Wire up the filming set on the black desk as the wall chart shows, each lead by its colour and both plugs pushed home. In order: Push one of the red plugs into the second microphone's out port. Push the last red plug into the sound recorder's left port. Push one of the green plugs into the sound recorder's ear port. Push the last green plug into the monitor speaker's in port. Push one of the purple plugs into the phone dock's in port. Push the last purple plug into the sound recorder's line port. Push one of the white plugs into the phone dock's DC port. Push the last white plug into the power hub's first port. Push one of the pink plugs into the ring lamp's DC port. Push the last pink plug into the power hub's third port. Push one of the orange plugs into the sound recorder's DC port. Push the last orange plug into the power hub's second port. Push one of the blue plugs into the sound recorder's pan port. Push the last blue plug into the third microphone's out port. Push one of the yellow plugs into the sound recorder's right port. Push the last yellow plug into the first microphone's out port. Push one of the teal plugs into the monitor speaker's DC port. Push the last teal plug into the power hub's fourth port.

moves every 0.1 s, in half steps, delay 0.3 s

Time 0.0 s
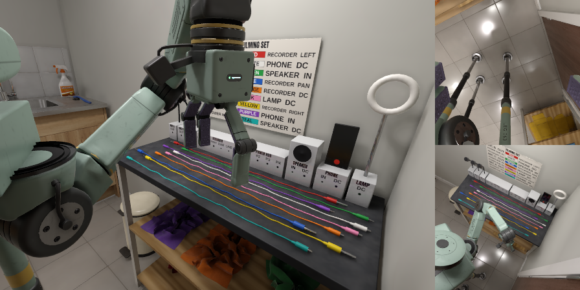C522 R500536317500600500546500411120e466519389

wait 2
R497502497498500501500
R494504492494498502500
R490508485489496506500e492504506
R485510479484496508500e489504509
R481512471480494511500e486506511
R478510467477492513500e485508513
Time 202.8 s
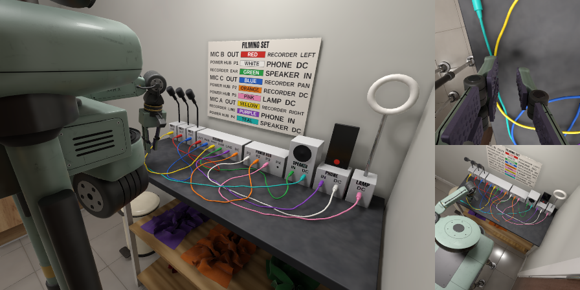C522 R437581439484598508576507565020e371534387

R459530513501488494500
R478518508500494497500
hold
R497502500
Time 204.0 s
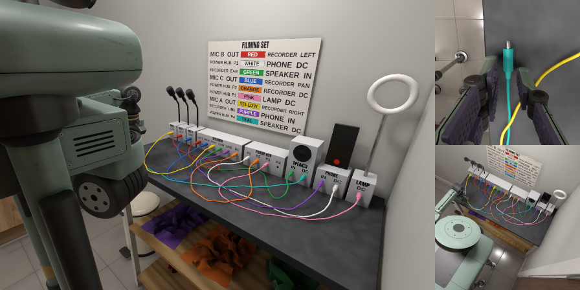C522 R415592445492599506562500579020e362546374

R498508501
hold
R500502500500500500480
hold
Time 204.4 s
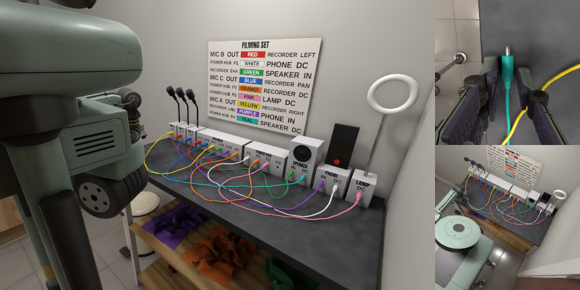C522 R415597446492599506561500579020e361549374

hold
hold
R500502500
hold
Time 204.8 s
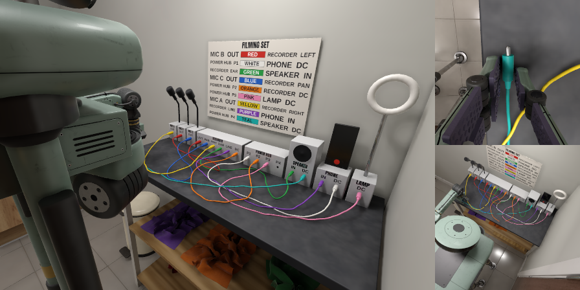C522 R415597446492600506561500579013e361549375

hold
hold
R503484500
R506464498500502500500
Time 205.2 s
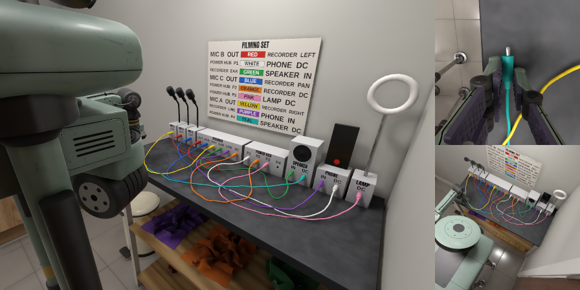C522 R415597446492599506561500579010e361549374

R516448500500512497500e507474505
R526442500501524494500e509474508
R532446502501534494500e511466507
R535456502501536494500e512464506
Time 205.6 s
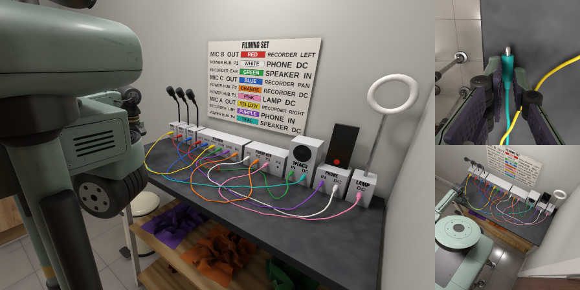C522 R415593446492599506562500578010e362548375

R539458504502538493500e510474510
R539460504501538492500e508490517
R537462504501536492500
R535462502499536493500
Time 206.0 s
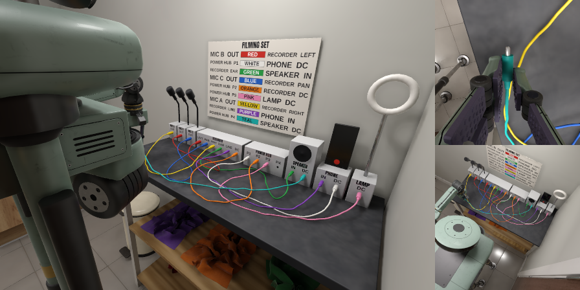C522 R422582446498600508579497561010e364541376

R542462497501538494500
R551462490501538494500
R566468470499536493500e513498526
R579472454499536493500e513494523
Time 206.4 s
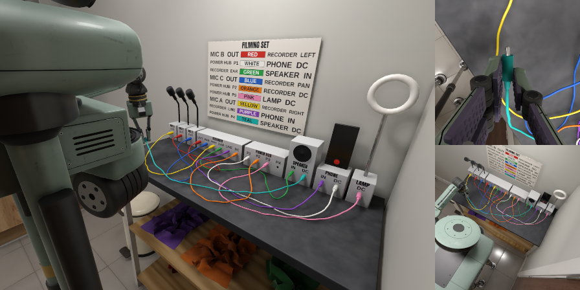C522 R429575447505600508591492541010e366540380

R584480442501532494500e515490521
R587484435501528494500e517488525
R587488432499524493500e520488528
R587490432499524493500e525488534
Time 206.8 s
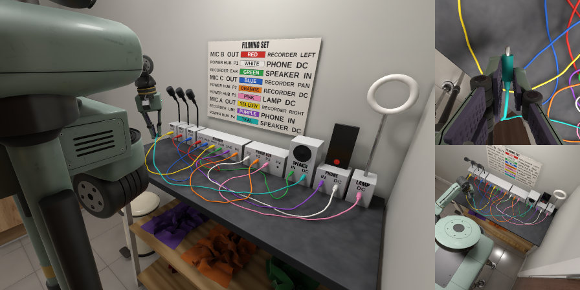C522 R445567440512599506598488512010e369539386

R588492434498524494500e531484539
R592494436498524494500e540486550
R598500444501524494500e553494565
R600508452501524494500e561494569
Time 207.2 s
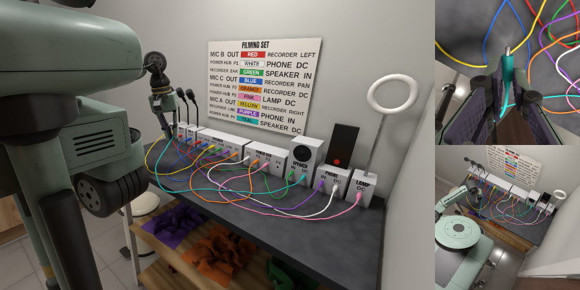C522 R463565426516599504599484494010e373536391

R605516461498524494500e570488567
R604522473498522494500e575484561
R604528485501522494500
R605534493502520493500
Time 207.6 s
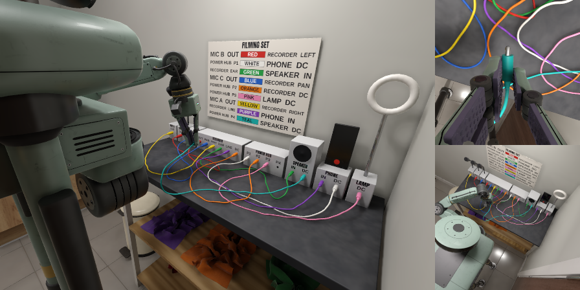C522 R483565415520598501595481477010e384533404

R607540499501518494500
R606542504501518494500
R603542507501518494500e589506544
R600542506501516494500e589508536
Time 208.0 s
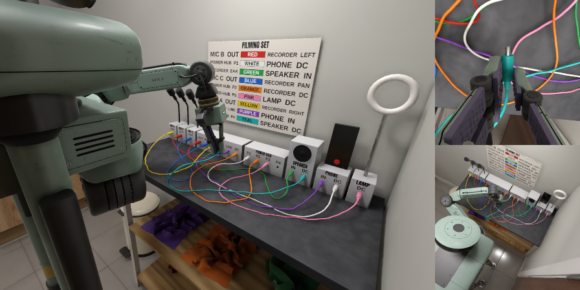C522 R502570412522598498591479464010e401530417

R602542505501516494500e590514532
R604544501501516494500
R587540494503514495500
R574534487502512496500
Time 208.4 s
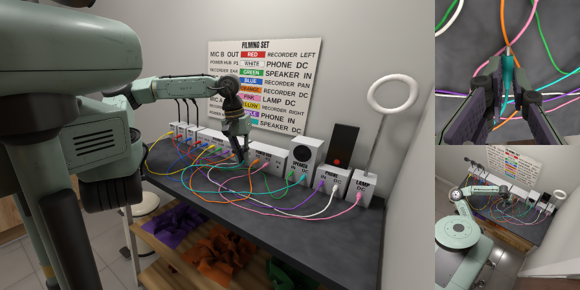C522 R524579412524597494585476452010e420532426

R546524491502508496500
R527514496
hold
R503502500500500500500
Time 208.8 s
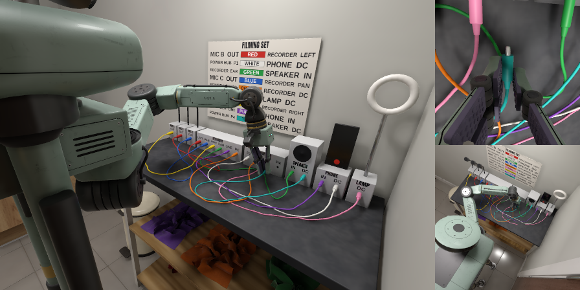C522 R544588410526596492578474442010e438536431

hold
hold
R511500517e507496499
R522500531e517500502
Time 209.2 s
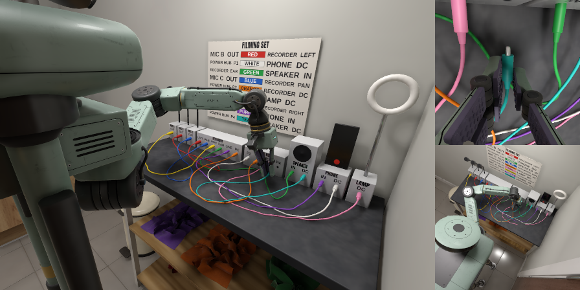C522 R546589410526596492577474441010e441537432

R527500537e523504502
R524502532e520506502
R517500525
R513500516
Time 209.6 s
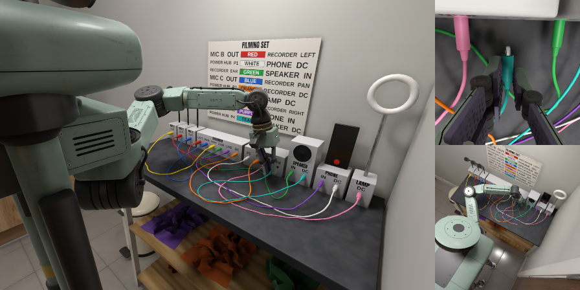C522 R549589414526596492577474441010e443537432

R510500512
R511500514
R513500516
R514500517
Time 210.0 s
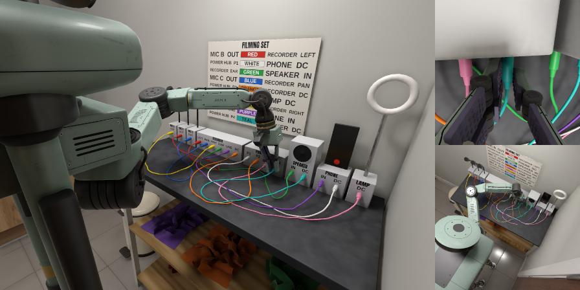C522 R552589418526596492577474441010e447538433

R513502516
hold
R503500503
R499500498
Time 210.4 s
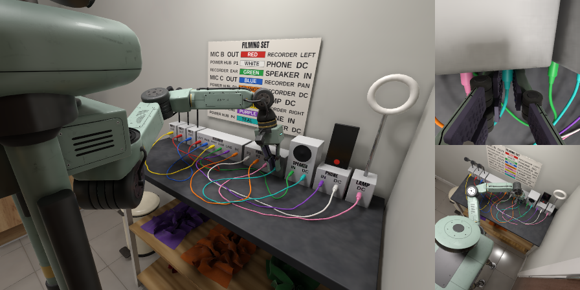C522 R554589420525596491577474441010e449539433

R497500497
hold
hold
R499500498500500500510
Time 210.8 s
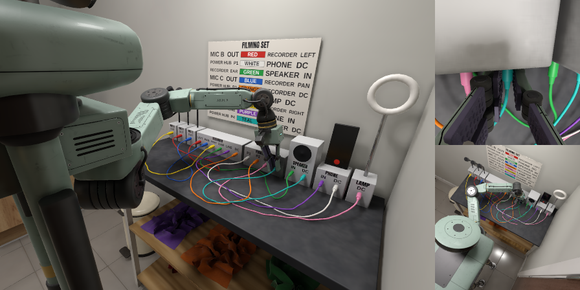C522 R554589420526596492577474441010e448539433

R499500498500500500509
hold
hold
hold
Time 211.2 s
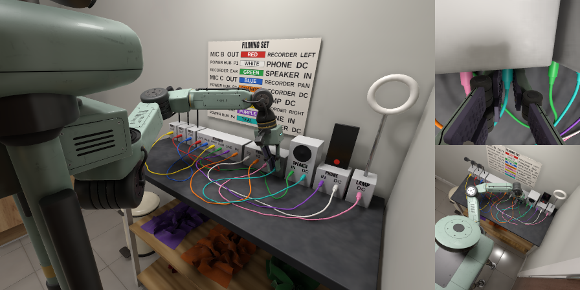C522 R554589420527596492577474441011e448539433

hold
R496492498
R488478494e491484495
R476462480503500503530e484468490
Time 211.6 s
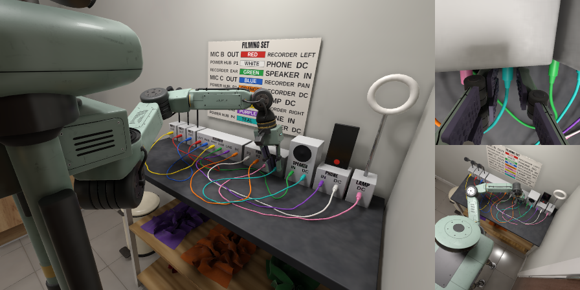C522 R553589420526596492577474441019e448539433

R464448459508502507500e490470490
R447444447512502511500e489482493
R430452449514500514500e483498498
R415462455514500514500e471492495
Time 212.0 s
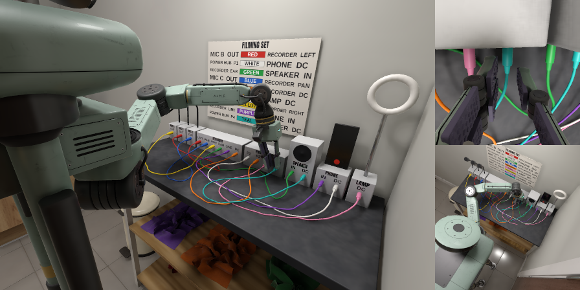C522 R550584417525597493577476441023e446536432

R409468463514500514500e457476488
R411474469511500514500e453468484
R420480474510500512500e458472483
R441486481506500511500e470478485
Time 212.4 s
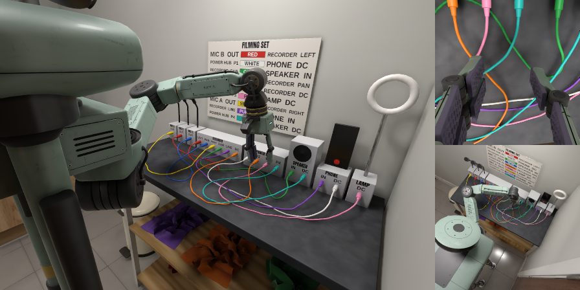C522 R535574407517598503578489439049e441533431

R464492488503500507500
R483496495
hold
R498500501501500502500
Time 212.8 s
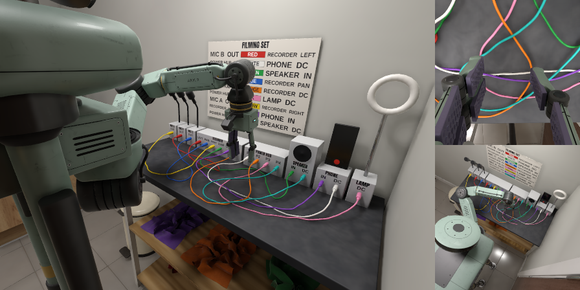C522 R521570402511599510579498438050e432527427

R500500500
hold
hold
hold
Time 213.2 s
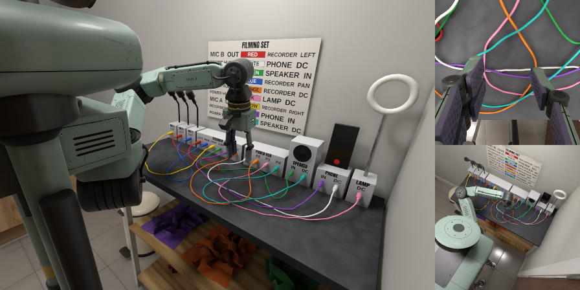C522 R519570402509599511579500439049e431526427

hold
hold
hold
hold
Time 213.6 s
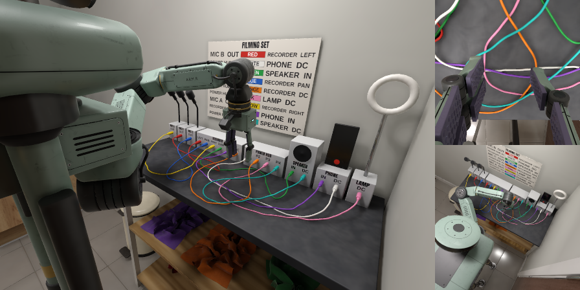C522 R519570401509599511579500439049e431526427

hold
hold
hold
hold
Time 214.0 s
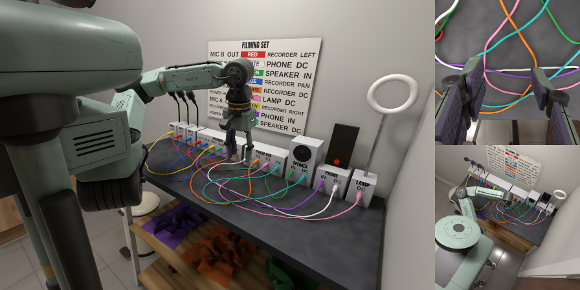C522 R519570401509599511579500439049e431526427

hold
hold
hold
hold
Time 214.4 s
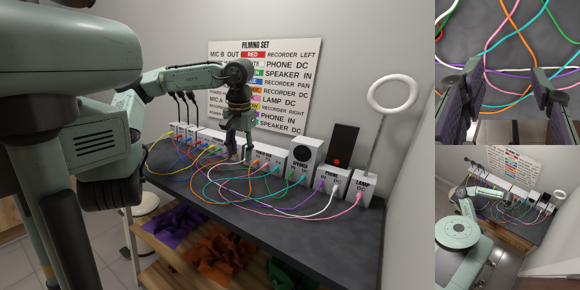C522 R519570401509599511579500439049e431526427

done
